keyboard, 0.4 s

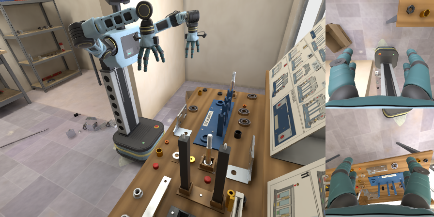R -77 262 792, 0 100 -1, 61 0 79, 112, tips 19 -66 131, 19 66 131, -19 66 131, -19 -66 131. L 170 342 1173, 0 100 0, -46 0 -89, 112, tips 19 66 131, 19 -66 131, -19 -66 131, -19 66 131. Base. Camera 543, -5 55 83, 100 10 0

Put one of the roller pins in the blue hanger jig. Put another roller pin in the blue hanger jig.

R> d1 f2 s1 L> d1 f1 s2 B 69 -40 0.2
